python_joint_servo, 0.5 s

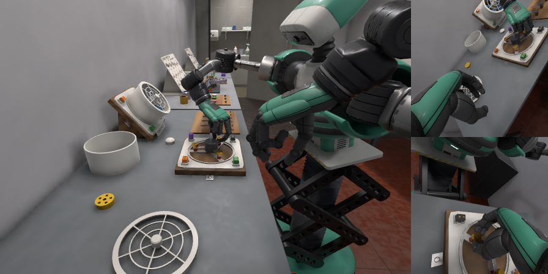R joints 113 34 -101 99 135 -74 -80, 405 -16 909, 0 1 -100, -73 68 0, 18, tips 14 30 124, 23 64 124, 7 63 124, -9 40 63, -21 39 56. L joints 109 108 -67 125 116 -79 -13, 366 357 1048, 0 -1 -100, -82 58 0, 24, tips 15 -27 124, 24 -67 125, 6 -66 125, -10 -41 66, -21 -39 60. Torso joints 180. Camera 523 656 1237, -9 -90 -43, -99 11 -1
right.servo_j([1.966, 0.589, -1.761, 1.736, 2.352, -1.300, -1.396])
right.gripper.move(0.018)
right.move_thumb(0.014, 0.030, 0.124)
right.move_index(0.023, 0.064, 0.124)
right.move_middle(0.007, 0.063, 0.124)
right.move_ring(-0.009, 0.040, 0.063)
right.move_little(-0.021, 0.039, 0.056)
left.servo_j([1.905, 1.878, -1.174, 2.182, 2.017, -1.385, -0.233])
left.gripper.move(0.024)
left.move_thumb(0.015, -0.027, 0.124)
left.move_index(0.024, -0.067, 0.125)
left.move_middle(0.006, -0.066, 0.125)
left.move_ring(-0.010, -0.041, 0.066)
left.move_little(-0.021, -0.039, 0.060)
torso.move(0.180)

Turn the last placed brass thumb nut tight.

right.servo_j([1.933, 0.248, -1.720, 1.483, 2.234, -1.883, -2.223])
right.gripper.move(0.011)
right.move_thumb(0.016, 0.040, 0.121)
right.move_index(0.023, 0.061, 0.124)
right.move_middle(0.006, 0.061, 0.123)
right.move_ring(-0.010, 0.040, 0.066)
right.move_little(-0.021, 0.039, 0.059)
left.servo_j([1.908, 1.877, -1.169, 2.182, 2.019, -1.390, -0.229])
left.move_middle(0.006, -0.067, 0.125)
torso.move(0.179)
